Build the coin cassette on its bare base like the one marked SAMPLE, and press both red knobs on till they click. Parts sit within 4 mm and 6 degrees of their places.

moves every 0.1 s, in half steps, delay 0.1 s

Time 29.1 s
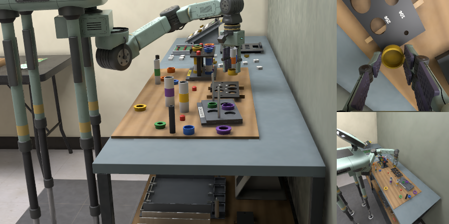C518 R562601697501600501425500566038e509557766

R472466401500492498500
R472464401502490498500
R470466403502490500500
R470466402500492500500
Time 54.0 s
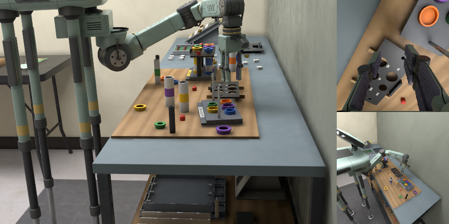C518 R557599654501600499410500456041e524552738

R518486611502508500500
R517486607502508500500
R517488609502510502500
R520488610500510502500
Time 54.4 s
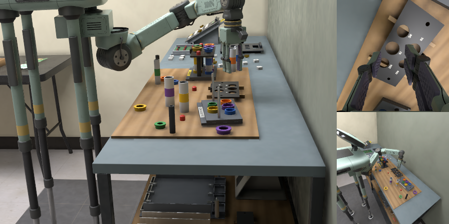C518 R561596677501600499407500463041e516554755

R519488608500508500500
R519486608502508500500
R517486607502510500500
R517488609502510500500
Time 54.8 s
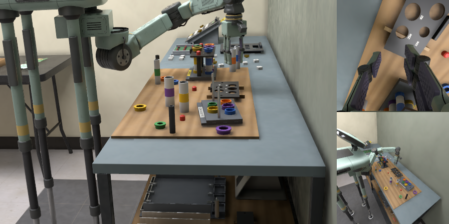C518 R565593701500600499405500469041e508556767

R518488611502508500500
R519488608500508500500e458488529
R519488608500508500500e459484525
R518486611502510500500
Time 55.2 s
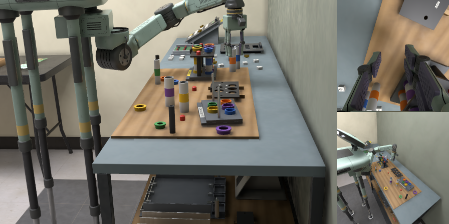C518 R570590727500600499403500477041e497556777

R518486611502510500500
R520486610502510500500
R520486610502508500500
R517488607502508500500
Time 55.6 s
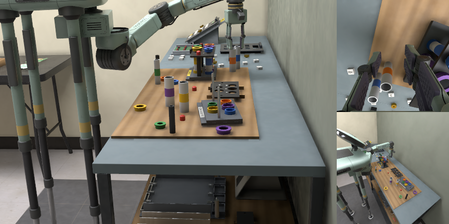C518 R573587748500600499401500483041e494556779

R519488604502508500500
R518488598502508500500
R516492587502508500500
R512500565502506500500
